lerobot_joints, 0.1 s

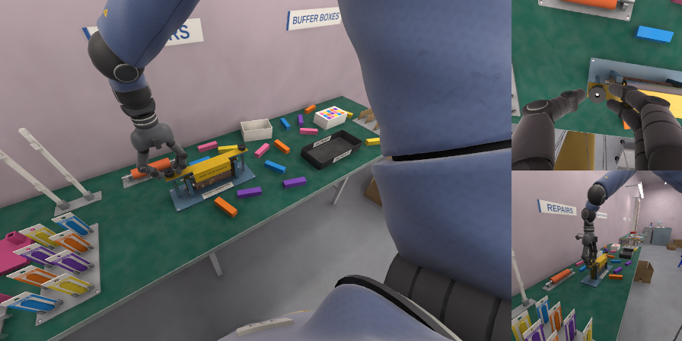R joints 134 4 -132 111 -40 29 -91, 662 76 918, 0 1 -100, 26 -97 -1, 36, tips 0 -30 177, 15 29 178, -15 29 178. Torso joints 554. Base. Camera 132 -33 1372, 66 -26 -71, -36 -93 0
{"j1.pos": 134.2, "j2.pos": 3.9, "j3.pos": -132.4, "j4.pos": 111.2, "j5.pos": -39.7, "j6.pos": 29.0, "j7.pos": -91.4, "grip.pos": 24, "thumb_x.pos": 0.0, "thumb_y.pos": -30.2, "thumb_z.pos": 176.6, "index_x.pos": 15.2, "index_y.pos": 28.8, "index_z.pos": 177.6, "middle_x.pos": -15.2, "middle_y.pos": 28.7, "middle_z.pos": 177.7, "t1.pos": 553.7, "forward.pos": 0.0, "left.pos": 0.0, "turn_left.pos": 0.0}

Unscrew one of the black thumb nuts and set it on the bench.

{"j1.pos": 131.8, "j2.pos": 5.7, "j3.pos": -129.1, "j4.pos": 110.8, "j5.pos": -44.4, "j6.pos": 28.0, "j7.pos": -67.2, "grip.pos": 24, "thumb_x.pos": 0.0, "thumb_y.pos": -29.9, "thumb_z.pos": 176.6, "index_x.pos": 15.2, "index_y.pos": 28.9, "index_z.pos": 177.6, "middle_x.pos": -15.2, "middle_y.pos": 28.8, "middle_z.pos": 177.7, "t1.pos": 553.9, "forward.pos": 0.0, "left.pos": 0.0, "turn_left.pos": 0.0}
